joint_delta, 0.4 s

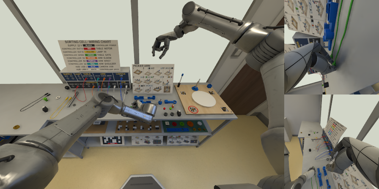R joints 93 54 -69 74 128 -63 -7, 731 -120 1264, -25 31 -92, 63 77 9, 17, tips 15 27 134, 17 74 135, 7 47 80, -11 43 71. L joints 71 8 -111 71 38 -96 82, 653 66 814, -1 76 -65, -100 -2 -1, 0, tips 17 -40 135, 17 -61 136, 6 -47 79, -11 -43 70. Torso joints 797. Base. Camera 139 -5 1500, 72 -2 -70, -3 -100 0

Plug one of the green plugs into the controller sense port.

R500499500499500499500500t500500500i500500500m500500500r500500500 L498500499500500502501500t504465484i507535481m500500494r500500495 B500500500
